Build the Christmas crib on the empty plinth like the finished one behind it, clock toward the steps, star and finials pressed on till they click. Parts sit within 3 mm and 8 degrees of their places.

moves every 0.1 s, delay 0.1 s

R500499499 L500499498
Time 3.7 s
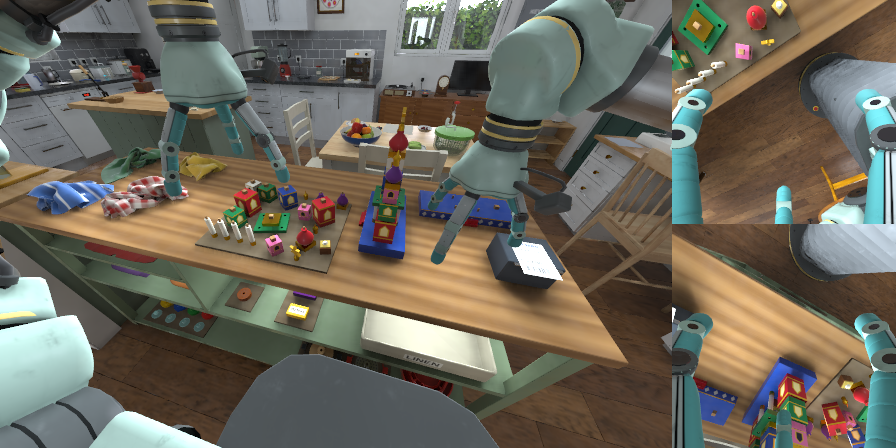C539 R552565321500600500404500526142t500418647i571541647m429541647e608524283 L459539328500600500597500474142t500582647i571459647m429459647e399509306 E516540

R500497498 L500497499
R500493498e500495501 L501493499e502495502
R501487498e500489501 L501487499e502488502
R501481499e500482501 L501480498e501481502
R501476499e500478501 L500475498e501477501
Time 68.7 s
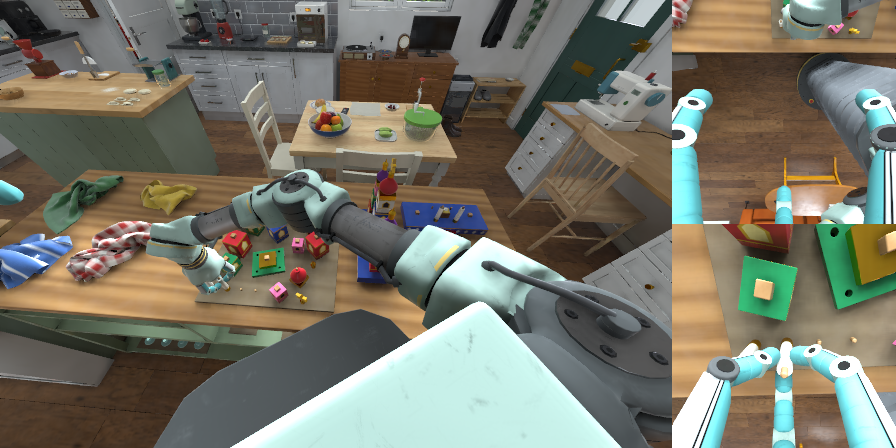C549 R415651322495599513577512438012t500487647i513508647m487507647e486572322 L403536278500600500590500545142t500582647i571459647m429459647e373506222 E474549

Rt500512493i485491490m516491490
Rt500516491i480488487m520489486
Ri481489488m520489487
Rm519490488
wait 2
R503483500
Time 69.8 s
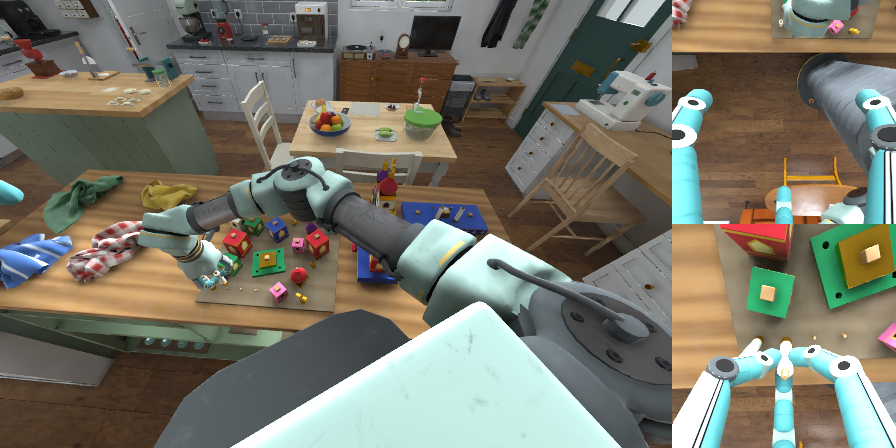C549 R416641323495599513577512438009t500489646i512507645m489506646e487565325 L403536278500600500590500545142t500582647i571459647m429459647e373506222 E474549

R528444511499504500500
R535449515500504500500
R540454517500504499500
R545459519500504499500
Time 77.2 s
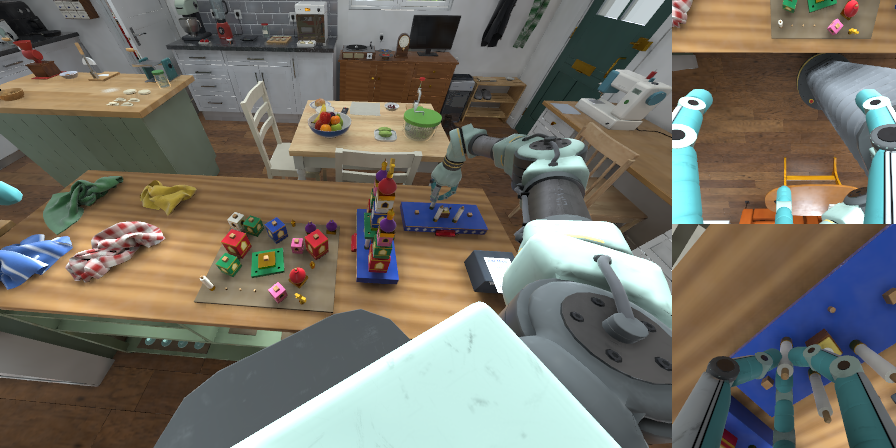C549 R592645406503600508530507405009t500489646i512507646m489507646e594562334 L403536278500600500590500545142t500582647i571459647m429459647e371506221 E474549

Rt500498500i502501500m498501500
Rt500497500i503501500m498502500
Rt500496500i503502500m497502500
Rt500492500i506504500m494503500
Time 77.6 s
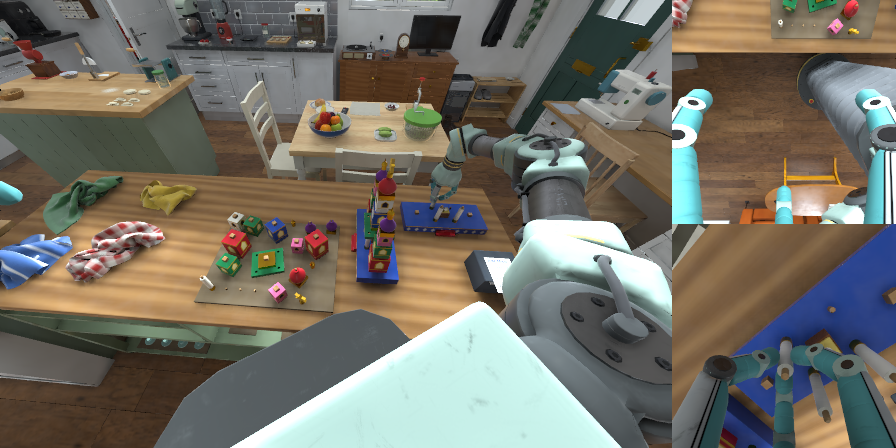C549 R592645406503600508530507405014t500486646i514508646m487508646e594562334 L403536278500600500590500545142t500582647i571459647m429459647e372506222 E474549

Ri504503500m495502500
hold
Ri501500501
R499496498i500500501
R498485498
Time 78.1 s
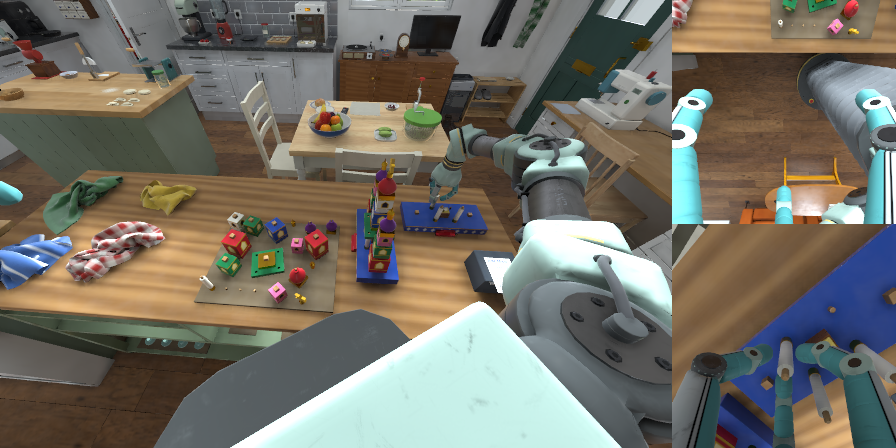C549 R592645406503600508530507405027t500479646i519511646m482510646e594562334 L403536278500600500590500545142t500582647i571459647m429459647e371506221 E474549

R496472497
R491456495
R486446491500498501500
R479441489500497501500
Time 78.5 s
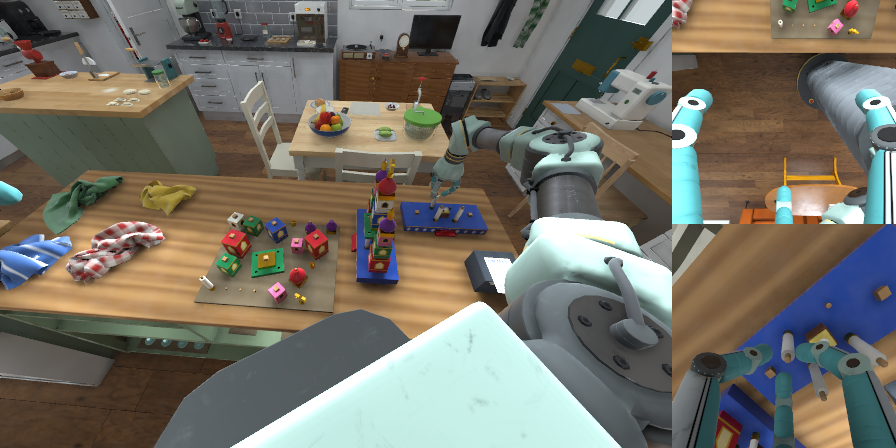C549 R591637405503600509530507405027t500478646i519511647m481511646e597557332 L403536278500600500590500545142t500582647i571459647m429459647e371506221 E474549

R475441487500496501500e508471493
R469442486501495501500
R467444484501495501500
R466446484500495501500
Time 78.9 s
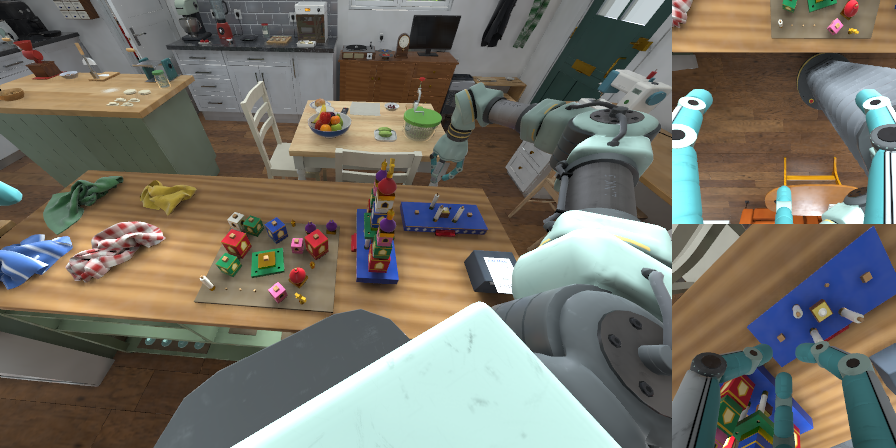C549 R582615401502600510534509406027t500478646i519511647m481511646e602547329 L403536278500600500590500545142t500582647i571459647m429459647e371506222 E474549

R466446483500495501500
R465446484500495501500
R464446483500495501500
R463447483500495501500
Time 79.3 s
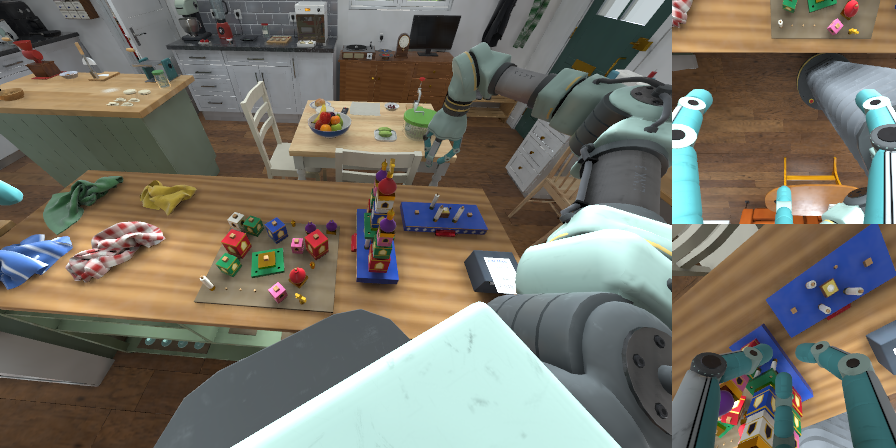C549 R569596396500599511540510409027t500478646i519511647m481511646e603539327 L403536278500600500590500545142t500582647i571459647m429459647e371506222 E474549

R462448482500495501500
R459452481500495501500
R455457479500495501500
R450465477501495501500
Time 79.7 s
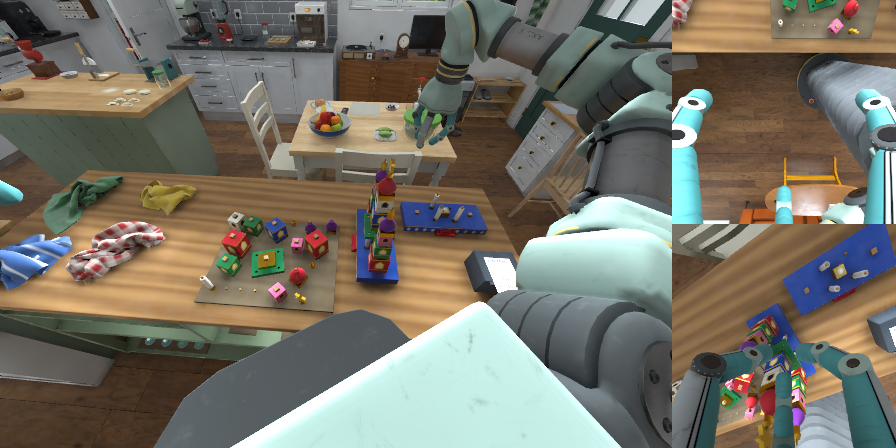C549 R557579391498599511545511411027t500478646i519511647m481511646e599530328 L403536278500600500590500545142t500582647i571459647m429459647e371506222 E474549

R446472475501495501500e476479508
R443481474500495501500
R442489474500495501500
R442497473500495502500
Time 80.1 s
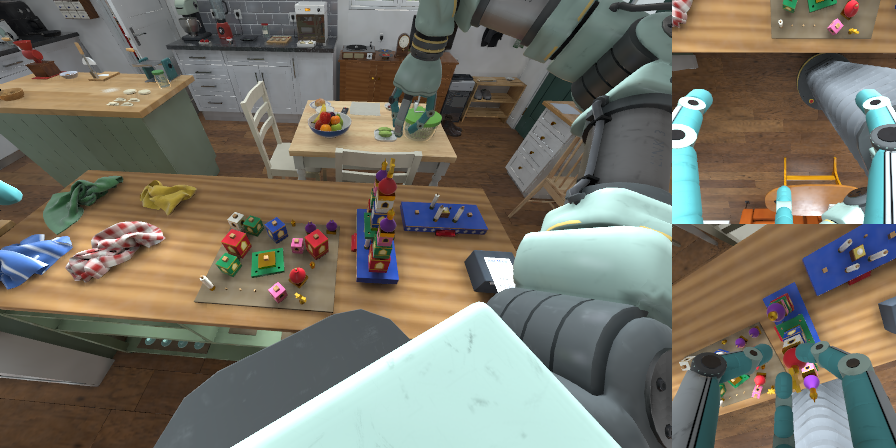C549 R539567382496599512550512414027t500478646i519511647m481511646e591522330 L403536278500600500590500545142t500582647i571459647m429459647e372506222 E474549

R442503473500495502500
R442509474500495502500
R443514474500495501500
R444519474500495502500
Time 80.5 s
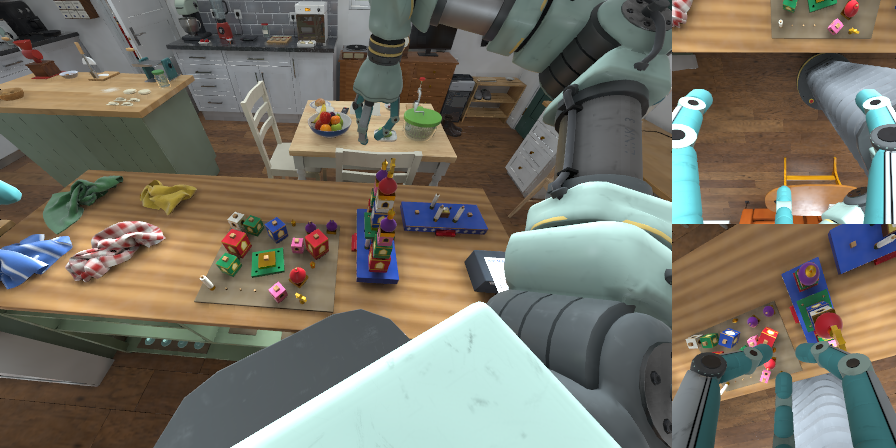C549 R514567372494599512556513418027t500478646i519511647m481511646e581521335 L403536278500600500590500545142t500582647i571459647m429459647e372506222 E474549

R446523475501495502500
R448527476501495502500
R449530477500495502500
R450531477500495502500
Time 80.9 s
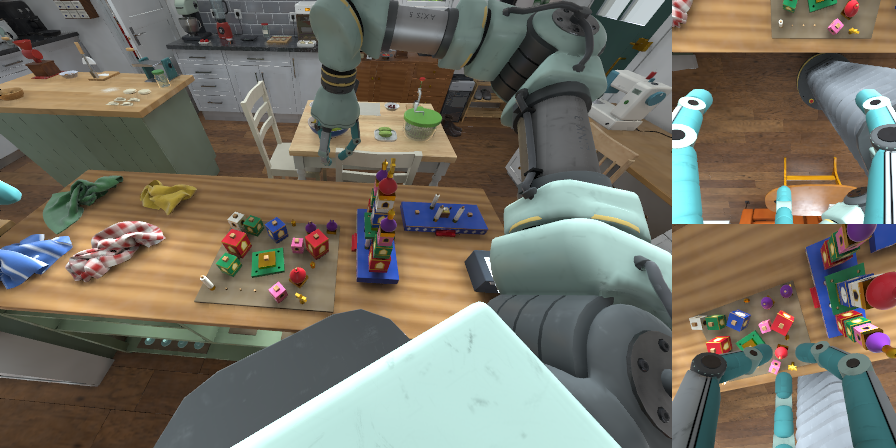C549 R496574363492599512561514422027t500478646i519511647m481511646e567524341 L403536278500600500590500545142t500582647i571459647m429459647e372506222 E474549

R450532477500495502500
R451533477501495501500
R451533477500495501500
R451533477500495502500
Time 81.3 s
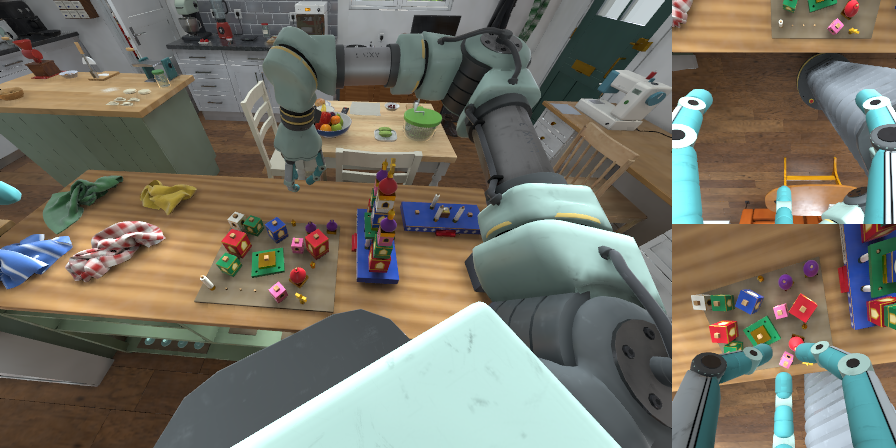C549 R475588354490599511566515426027t500478646i519511647m481511646e551530345 L403536278500600500590500545142t500582647i571459647m429459647e372506221 E474549

R451533477500495502500
R451533477501495502500
R451532478501495502500
R452533478500495502500
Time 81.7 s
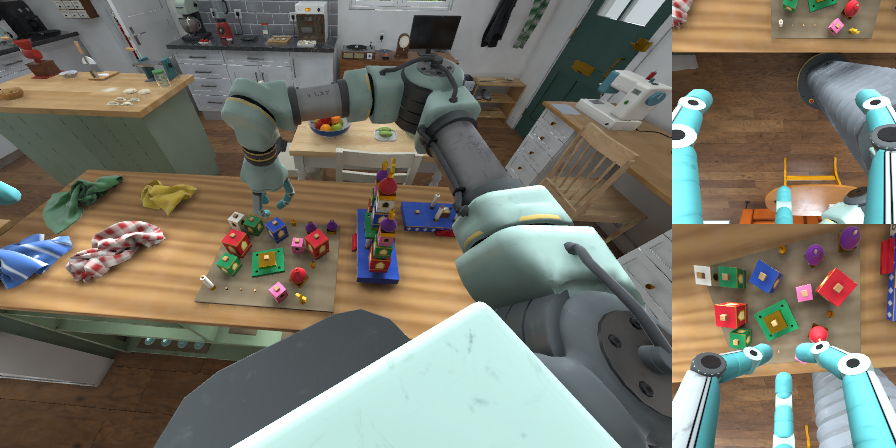C549 R458599347488599511570516430027t500478646i519511647m481511646e533538346 L403536278500600500590500545142t500582647i571459647m429459647e372506221 E474549

R452533478500495502500
R452533478500495502500
R451532478501495502500
R452532478501495502500
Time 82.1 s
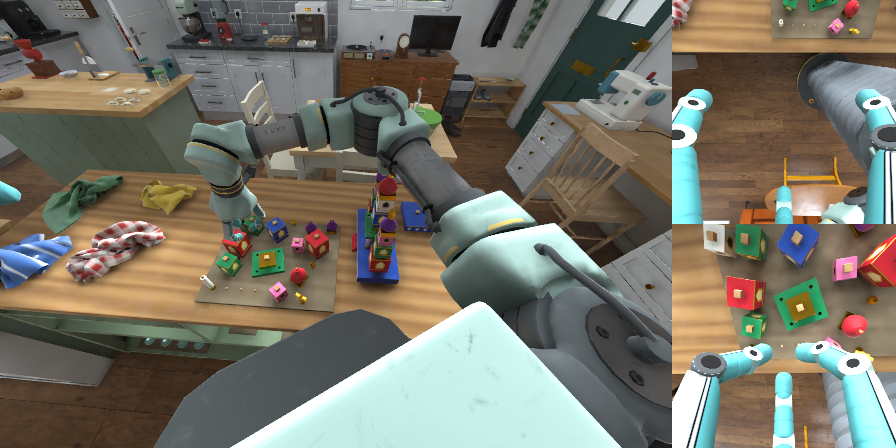C549 R437613337485598510574518436027t500478646i519511647m481511646e515547342 L403536278500600500590500545142t500582647i571459647m429459647e372506221 E474549

R452532478501495502500
R454532478500495502500
R456531479500495502500
R462529482500495502500
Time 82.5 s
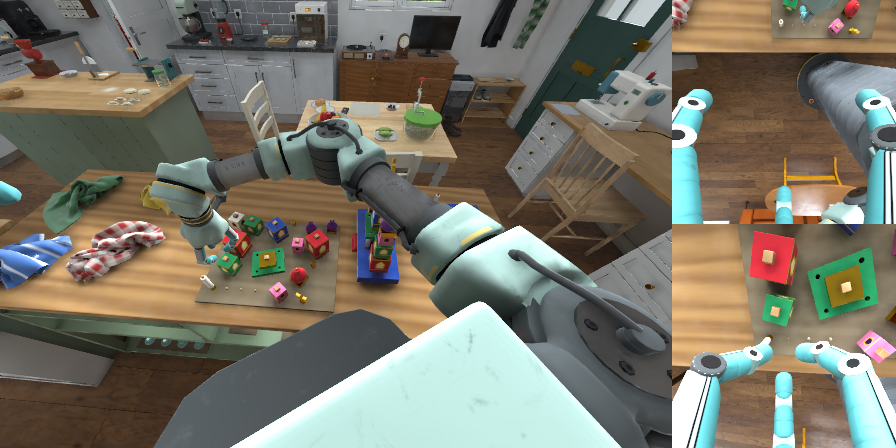C549 R419626329483598509578519440027t500478646i519511647m481511646e498557334 L403536278500600500590500545142t500582647i571459647m429459647e373506222 E474549

R469525485501496502500
R478521489
R486517492500499501500
R493510496
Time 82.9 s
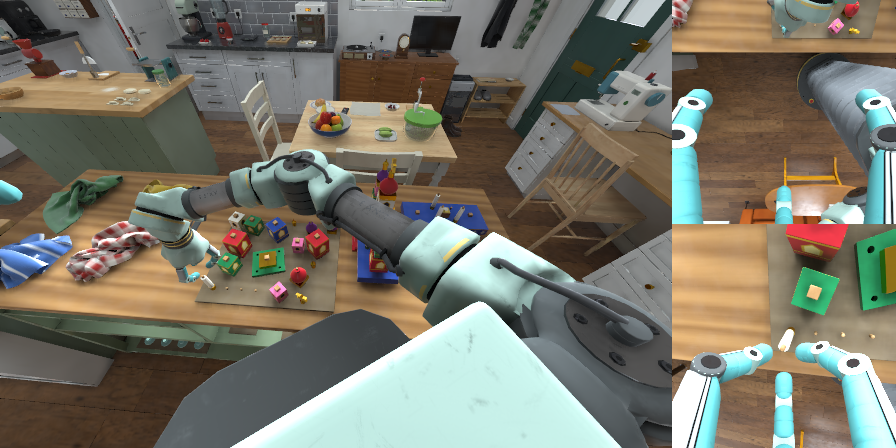C549 R406637323481598508581520445027t500478646i519511647m481511646e486565324 L403536278500600500590500545142t500582647i571459647m429459647e373506222 E474549

hold
hold
hold
hold
hold
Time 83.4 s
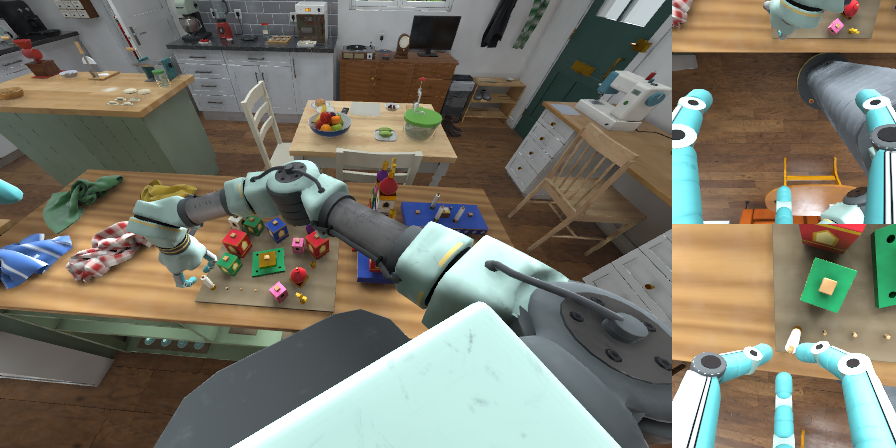C549 R403640323481598508581520445027t500478646i519511647m481511646e484567322 L403536278500600500590500545142t500582647i571459647m429459647e373506222 E474549

R503499500
R504499500
R504499500
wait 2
R502500500
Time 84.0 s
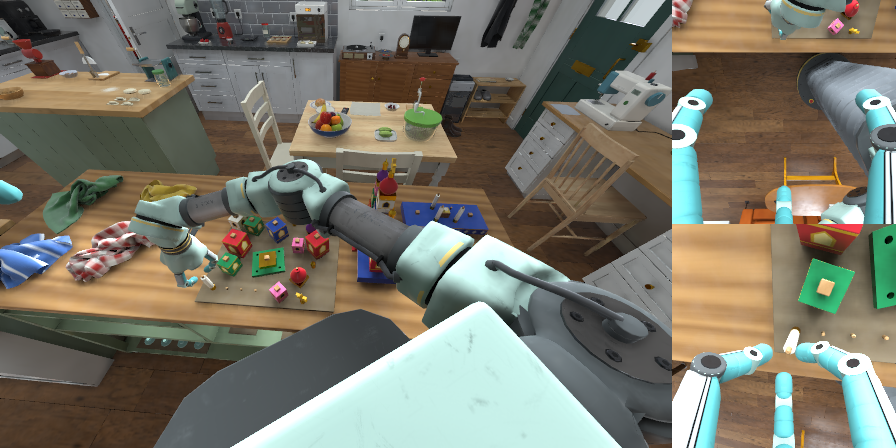C549 R404640323481598508581520445027t500478646i519511647m481511646e485567322 L403536278500600500590500545142t500582647i571459647m429459647e373506222 E474549

R502508500
R502516499501500500500
R503521499
R502520499
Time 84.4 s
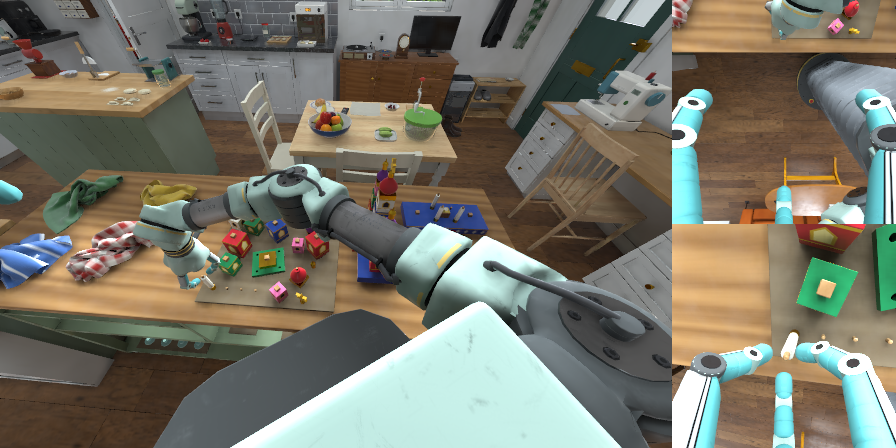C549 R404644323481598508581520445027t500478646i519511647m481511646e484569322 L403536278500600500590500545142t500582647i571459647m429459647e373506222 E474549

R502517500
R502513499500499500500
hold
hold
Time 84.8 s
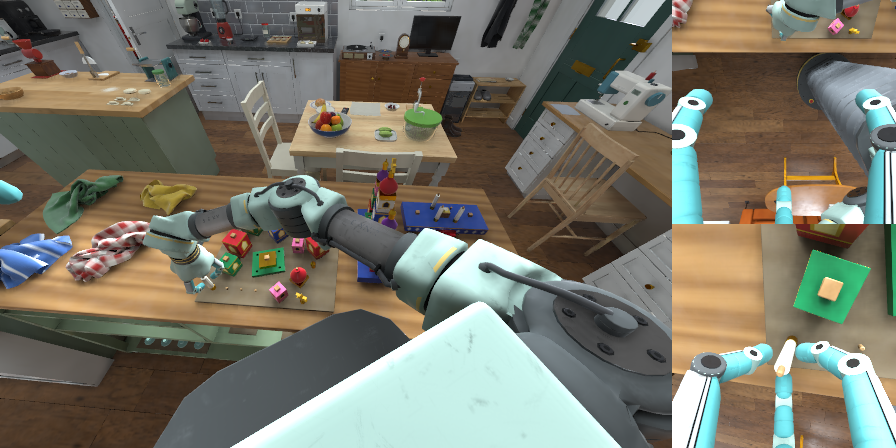C549 R404650323481598508581520446027t500478646i519511647m481511646e484574320 L403536278500600500590500545142t500582647i571459647m429459647e373506222 E474549

hold
Rt500503501i496498500m503499501
Rt500504501i495497500m503498501
Rt500504500m504498500
Rt500506500i495497500m505497500
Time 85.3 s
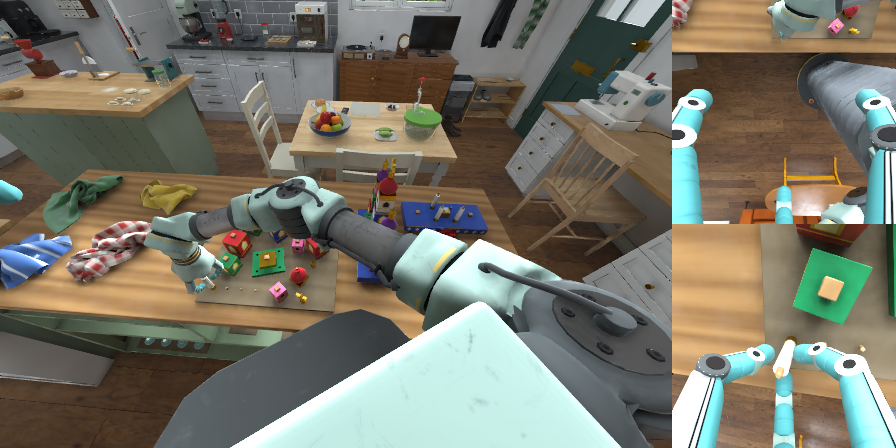C549 R404651323481598508581520446021t500481647i516509647m483510647e484574320 L403536278500600500590500545142t500582647i571459647m429459647e373506222 E474549

Rt500506500i495497500m505497500
Ri495497500m505497500
Rt500503500i495497500m505497500
Rt500506496i492496495m508496495
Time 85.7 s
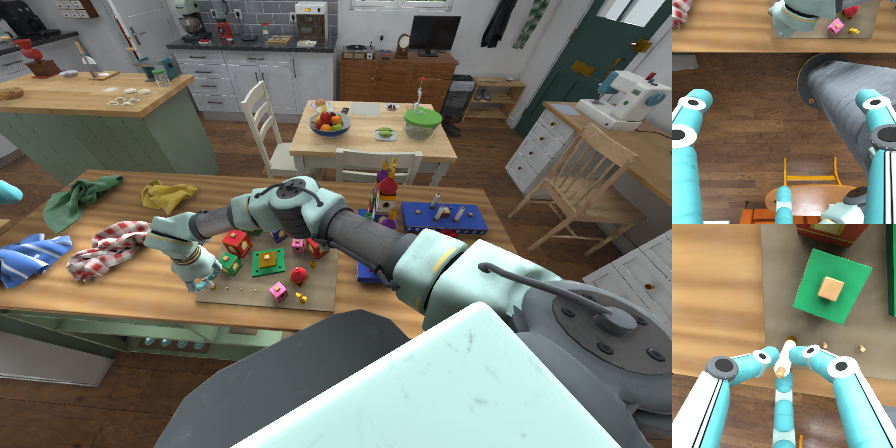C549 R404650323481598508581520446012t500486648i512507648m487507648e484574320 L403536278500600500590500545142t500582647i571459647m429459647e373506222 E474549

Rt500512493i485492490m515492490
Rt500517490i479488485m521488485
Ri480489486
Rm520489487
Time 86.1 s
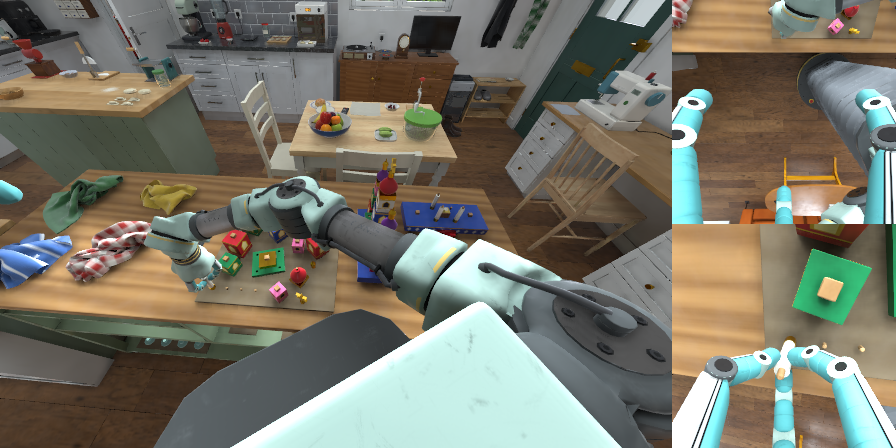C549 R404651323481598508581520446009t500488646i511506646m488506646e484574320 L403536278500600500590500545142t500582647i571459647m429459647e373506222 E474549

Rt500515492
Ri481489487
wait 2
R503484500
R504467501500501500500
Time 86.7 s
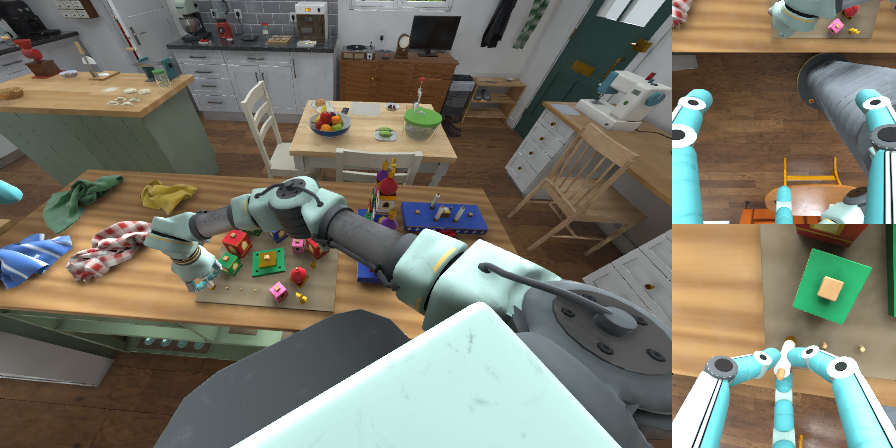C549 R404651323481598508581520446009t500488646i511506646m488506646e484574320 L403536278500600500590500545142t500582647i571459647m429459647e373506222 E474549

R509450503500503500500
R515443504500506500500
R524441507500509500500
R531444510500510500500
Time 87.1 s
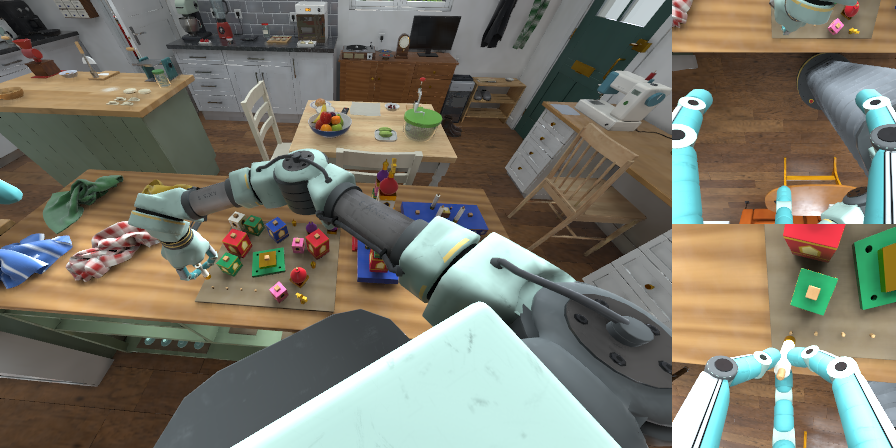C549 R408633324481598510579521442009t500488646i511506646m488506646e487564325 L403536278500600500590500545142t500582647i571459647m429459647e373506222 E474549

R538449513500511500500
R544455515500511499500
R549460517499511499500
R552463518499511499500
